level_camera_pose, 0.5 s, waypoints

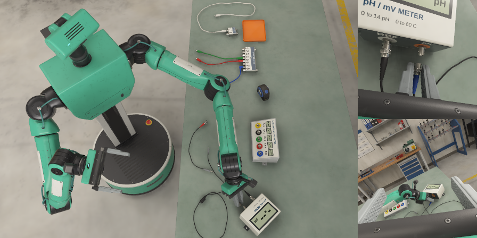R -279 910 333, 98 7 -19, -20 27 -94, 110. L 124 1280 319, 16 84 -51, -76 -22 -61, 13. Camera 1310, -9 86 50, 99 10 0
R430727333598507481480527406110 L531820330516584449424478439013

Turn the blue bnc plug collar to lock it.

R430728333598507481480527406110 L532817330498580440433455442000
